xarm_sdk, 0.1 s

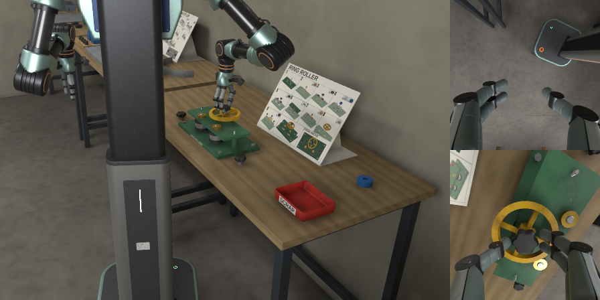R 233 -335 993, 0 0 -100, -77 64 0, 45, tips 0 -32 145, 12 31 147, -12 31 147. L 283 271 1041, 0 0 -100, -95 -33 0, 55, tips 0 37 145, 12 -35 147, -12 -36 147. Base. Camera -1534 -87 1687, 89 -13 -45, -13 -99 3
right.set_servo_cartesian([233.4, -335.1, 993.1, 179.9, 0.1, -130.0])
right.set_gripper_position(306)
right.move_thumb(0.0, -31.5, 145.2)
right.move_index(11.5, 31.2, 147.0)
right.move_middle(-11.5, 30.8, 146.7)
left.set_servo_cartesian([283.4, 271.2, 1041.0, -179.9, -0.1, -70.9])
left.set_gripper_position(373)
left.move_thumb(0.0, 36.7, 145.3)
left.move_index(11.5, -35.5, 146.7)
left.move_middle(-11.5, -36.0, 146.6)
base.move(0.0, 0.0, 0.0)

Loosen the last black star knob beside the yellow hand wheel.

right.set_servo_cartesian([233.9, -335.5, 992.9, 179.8, 0.1, -156.7])
right.set_gripper_position(309)
right.move_thumb(0.0, -31.7, 145.2)
right.move_index(11.5, 31.4, 147.0)
right.move_middle(-11.5, 31.3, 146.7)
left.set_servo_cartesian([283.5, 271.4, 1041.0, -179.8, -0.1, -70.9])
left.set_gripper_position(380)
left.move_thumb(0.0, 37.6, 145.3)
left.move_index(11.5, -36.4, 146.7)
left.move_middle(-11.5, -36.3, 146.6)
